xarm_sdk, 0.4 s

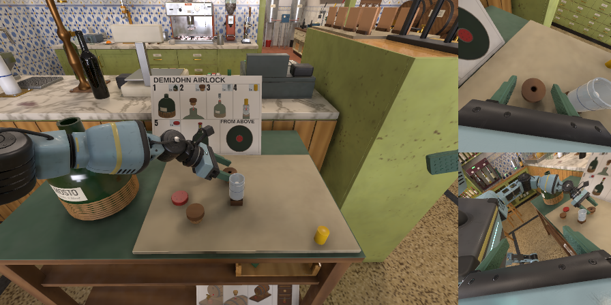R 372 -146 359, -4 90 -43, 98 -4 -19, 110. L 690 148 54, 41 -69 -60, -86 -50 -1, 71. Head 15 36. Camera 214 23 480, 78 21 -59, 26 -97 0
right.set_servo_cartesian([372.0, -145.6, 359.1, -156.3, -61.9, 66.4])
right.set_gripper_position(850)
left.set_servo_cartesian([690.0, 147.6, 53.8, -179.3, -53.5, -60.4])
left.set_gripper_position(546)
head.move(15.0, 35.8)

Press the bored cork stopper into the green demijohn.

right.set_servo_cartesian([372.1, -145.6, 359.0, -156.3, -61.9, 66.4])
left.set_servo_cartesian([690.1, 147.7, 53.7, -179.3, -53.5, -60.8])
left.set_gripper_position(63)
head.move(15.1, 35.9)
